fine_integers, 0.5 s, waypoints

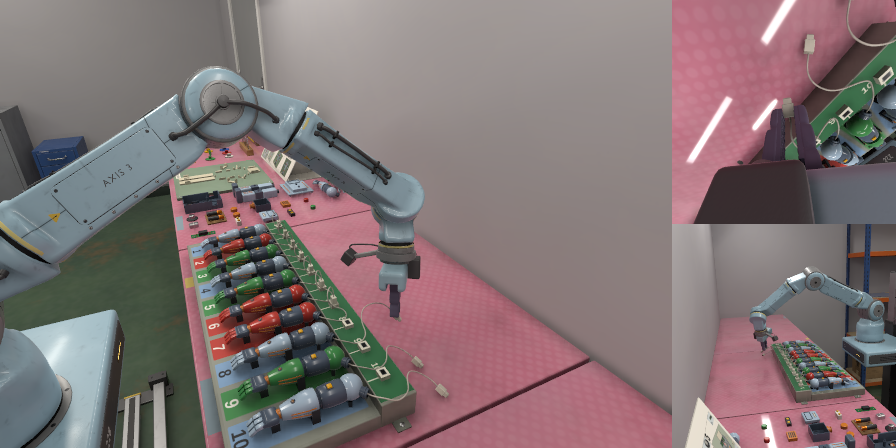R 660 -10 44, -13 -26 -96, -57 -77 29, 11. Base. Camera 352 -501 492, 34 84 -44, 92 -39 -3
65976,-1009,4419,27119,-8748,-635,1067,0,0,0

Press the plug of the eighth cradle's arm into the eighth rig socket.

64157,-53,5422,28622,-5540,-4771,0,2,42,0
